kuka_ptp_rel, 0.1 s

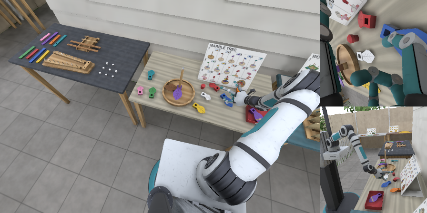R joints 33 61 92 -99 -47 -104, 660 -174 813, 57 49 -66, -80 15 -57, 93, tips 0 -107 139, 35 -11 147, -12 -17 93, -21 29 146, -97 -32 140. Torso joints 721. Camera 6 199 1649, 47 11 -88, 23 -97 0

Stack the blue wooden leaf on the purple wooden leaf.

PTP_REL {A1 0.24, A2 1.98, A3 -2.43, A4 0.03, A5 -0.76, A6 -0.77}
GRIP(93.1)
